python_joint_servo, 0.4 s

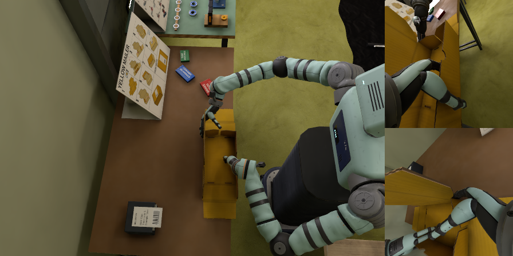R joints 41 43 -32 75 126 -65 70, 550 -133 898, -25 96 -11, 74 12 -67, 81, tips 13 -10 103, 18 89 104, 6 96 103. L joints 56 34 -59 103 72 -80 42, 450 17 841, -7 12 -99, -59 79 13, 81, tips 13 5 103, 18 -89 104, 6 -87 106. Torso joints 252. Base. Camera 556 455 2183, 5 -42 -90, -100 -4 -4
right.servo_j([0.724, 0.748, -0.566, 1.302, 2.200, -1.138, 1.226])
right.gripper.move(0.081)
right.move_thumb(0.013, -0.010, 0.103)
right.move_index(0.018, 0.089, 0.104)
right.move_middle(0.006, 0.096, 0.103)
left.servo_j([0.979, 0.599, -1.032, 1.800, 1.259, -1.395, 0.741])
left.gripper.move(0.081)
left.move_thumb(0.013, 0.005, 0.103)
left.move_index(0.018, -0.089, 0.104)
left.move_middle(0.006, -0.087, 0.106)
torso.move(0.252)
base.move(0.000, 0.000, 0.000)

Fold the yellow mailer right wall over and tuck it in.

right.servo_j([0.667, 0.823, -0.630, 1.547, 1.824, -0.853, 1.393])
right.gripper.move(0.074)
right.move_middle(0.002, 0.077, 0.107)
left.servo_j([0.989, 0.584, -1.046, 1.762, 1.287, -1.407, 0.727])
left.move_thumb(0.013, 0.006, 0.103)
left.move_middle(0.005, -0.101, 0.103)
